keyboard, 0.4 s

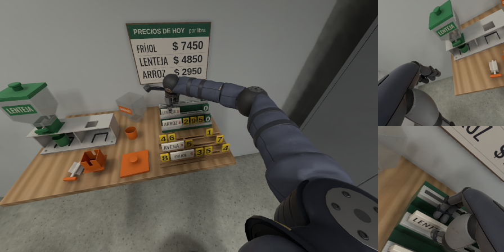R -104 430 643, -3 100 2, -14 -2 99, 18, tips 15 30 125, 24 63 125, 6 63 125, -10 42 61, -22 39 55. L -533 199 119, 0 100 0, 51 0 -86, 96, tips 15 12 123, 21 -106 124, 4 -106 125, -13 -107 122, -28 -104 102. Base. Head -31 41. Camera 1345, 0 65 76, 100 0 0

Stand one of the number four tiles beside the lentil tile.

R> a1 r22 s9 ring 0 -2 5 little 0 1 2
